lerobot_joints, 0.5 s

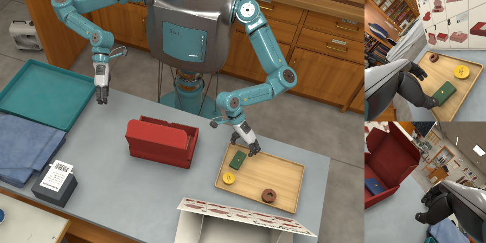R joints 84 58 -75 124 46 -66 56, 533 -196 201, 20 5 -98, 95 24 21, 30, tips 15 24 125, 21 70 125, 4 70 126. L joints 58 46 -50 102 27 -115 101, 523 364 107, 0 0 -100, -33 -94 -1, 63, tips 15 -8 125, 21 -86 126, 4 -86 125. Torso joints 281. Base. Camera 1305 332 1337, -55 -15 -82, -31 95 3
{"right_j1.pos": 84.2, "right_j2.pos": 58.2, "right_j3.pos": -75.2, "right_j4.pos": 123.6, "right_j5.pos": 45.8, "right_j6.pos": -65.7, "right_j7.pos": 56.5, "right_grip.pos": 32, "right_thumb_x.pos": 14.9, "right_thumb_y.pos": 24.2, "right_thumb_z.pos": 124.6, "right_index_x.pos": 21.2, "right_index_y.pos": 69.6, "right_index_z.pos": 125.3, "right_middle_x.pos": 4.2, "right_middle_y.pos": 69.8, "right_middle_z.pos": 125.7, "left_j1.pos": 58.2, "left_j2.pos": 45.5, "left_j3.pos": -49.6, "left_j4.pos": 102.1, "left_j5.pos": 27.2, "left_j6.pos": -115.4, "left_j7.pos": 101.3, "left_grip.pos": 65, "left_thumb_x.pos": 15.3, "left_thumb_y.pos": -8.0, "left_thumb_z.pos": 124.8, "left_index_x.pos": 20.9, "left_index_y.pos": -85.7, "left_index_z.pos": 125.5, "left_middle_x.pos": 4.3, "left_middle_y.pos": -85.9, "left_middle_z.pos": 125.1, "t1.pos": 281.3, "forward.pos": 0.0, "left.pos": 0.0, "turn_left.pos": 0.0}

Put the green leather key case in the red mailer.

{"right_j1.pos": 84.1, "right_j2.pos": 58.2, "right_j3.pos": -75.2, "right_j4.pos": 123.6, "right_j5.pos": 45.7, "right_j6.pos": -65.7, "right_j7.pos": 56.5, "right_grip.pos": 32, "right_thumb_x.pos": 14.8, "right_thumb_y.pos": 24.1, "right_thumb_z.pos": 124.7, "right_index_x.pos": 21.2, "right_index_y.pos": 69.8, "right_index_z.pos": 125.3, "right_middle_x.pos": 4.2, "right_middle_y.pos": 70.0, "right_middle_z.pos": 125.7, "left_j1.pos": 53.3, "left_j2.pos": 44.0, "left_j3.pos": -53.2, "left_j4.pos": 97.0, "left_j5.pos": 23.6, "left_j6.pos": -107.2, "left_j7.pos": 104.7, "left_grip.pos": 69, "left_thumb_x.pos": 15.3, "left_thumb_y.pos": -6.0, "left_thumb_z.pos": 124.8, "left_index_x.pos": 20.9, "left_index_y.pos": -87.7, "left_index_z.pos": 125.5, "left_middle_x.pos": 4.3, "left_middle_y.pos": -87.2, "left_middle_z.pos": 125.1, "t1.pos": 281.6, "forward.pos": 0.0, "left.pos": 0.0, "turn_left.pos": 0.0}
